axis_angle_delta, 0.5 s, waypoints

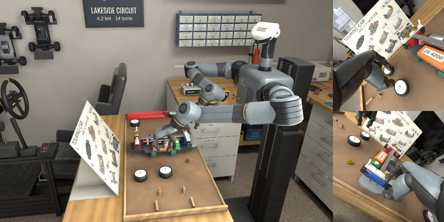R 412 18 117, 0 0 -100, 100 2 0, 12, tips 17 25 124, 25 62 124, 6 44 75, -13 40 66. L 587 247 137, 0 0 -100, -99 14 0, 14, tips 17 -25 124, 25 -68 125, 6 -44 75, -13 -40 67. Base. Camera 670 1166 737, -10 -91 -41, -99 10 1

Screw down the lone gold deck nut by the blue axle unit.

right position: 0.6 1.3 -0.1; rotation: 0.61 0.28 0.74 0.1; gripper: 1.7; thumb: 0.0 0.0 0.0; index: 0.1 1.1 0.2; middle: 0.0 0.0 -0.1; ring: 0.0 0.0 0.0
left position: 0.0 0.0 0.0; gripper: 1.5; thumb: 0.0 0.0 0.0; index: 0.0 0.0 0.0; middle: 0.0 0.0 0.0; ring: 0.0 0.0 0.0
base: 0.0 0.0 0.0
